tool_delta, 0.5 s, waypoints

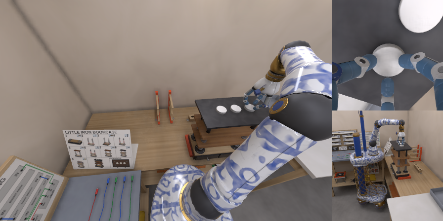R 451 388 426, 1 100 2, -7 -2 100, 32, tips 0 -24 147, 21 12 147, -21 12 147. Base. Head -6 46. Camera 1607, 0 72 70, 100 0 0

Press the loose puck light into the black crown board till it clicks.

R500500502500500501479t500512496i485491493m515491493
